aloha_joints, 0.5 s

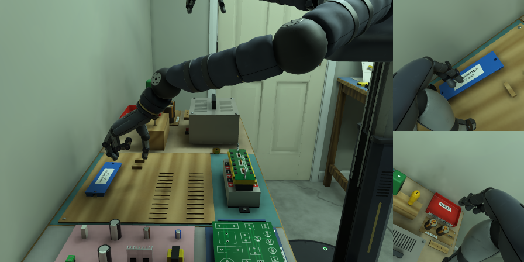R joints 100 47 -71 121 -106 98 -110, 484 -155 437, 0 0 -100, 100 0 0, 96, tips 15 -12 123, 21 106 124, 4 106 125, -13 107 122, -28 104 102. L joints 64 43 -86 74 48 -43 50, 664 281 79, 0 -4 -100, -100 -4 0, 61, tips 15 -9 125, 24 -85 126, 7 -85 125, -10 -40 66, -22 -39 59. Torso joints 838. Base. Camera 443 1026 430, 6 -93 -35, -100 -6 1
[1.123, 0.758, -1.494, 1.286, 0.841, -0.746, 0.877, 0.63, 0.015, -0.009, 0.125, 0.024, -0.085, 0.126, 0.007, -0.085, 0.125, -0.010, -0.040, 0.066, -0.022, -0.039, 0.059, 1.745, 0.821, -1.245, 2.119, -1.858, 1.708, -1.916, 1.00, 0.015, -0.012, 0.123, 0.021, 0.106, 0.124, 0.004, 0.106, 0.125, -0.013, 0.107, 0.122, -0.028, 0.104, 0.102, 0.838, 0.000, 0.000, 0.000]

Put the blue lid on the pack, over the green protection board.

[1.130, 0.465, -1.471, 0.741, 1.035, -0.614, 0.541, 0.64, 0.015, -0.009, 0.125, 0.024, -0.085, 0.126, 0.006, -0.085, 0.125, -0.010, -0.040, 0.066, -0.021, -0.039, 0.059, 1.746, 0.819, -1.245, 2.120, -1.857, 1.710, -1.913, 1.00, 0.015, -0.012, 0.123, 0.021, 0.106, 0.124, 0.004, 0.106, 0.125, -0.013, 0.107, 0.122, -0.028, 0.104, 0.102, 0.838, 0.000, 0.000, 0.000]
